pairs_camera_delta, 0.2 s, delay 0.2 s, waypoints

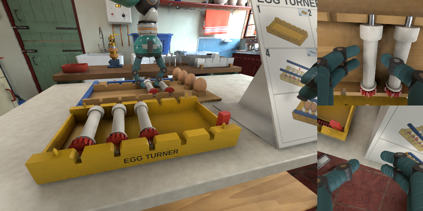R 214 -30 177, -9 67 74, 81 -38 45, 32, tips 0 -25 145, 12 24 147, -12 24 146. L -32 -80 464, 1 91 42, 97 -10 21, 32, tips 0 25 145, 12 -24 147, -12 -24 147. Base. Head 22 25. Camera 170, 0 -91 -42

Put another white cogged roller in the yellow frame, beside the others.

R: position x=+0 y=+1 z=+0 rotation rx=+0.1 ry=+0.1 rz=-0.2 grip=+1 thumb thumb_x=+0 thumb_y=+0 thumb_z=+0 index index_x=+0 index_y=+0 index_z=-1 middle middle_x=+0 middle_y=+0 middle_z=+0 | L: position x=+0 y=+7 z=+3 rotation rx=-0.6 ry=-0.4 rz=+0.5 grip=-1 thumb thumb_x=+0 thumb_y=+0 thumb_z=+0 index index_x=+0 index_y=+0 index_z=+0 middle middle_x=+0 middle_y=-1 middle_z=+0 | base forward=+0 left=+0 turn_left=+0.0 | head pan=-0.2 tilt=-0.1
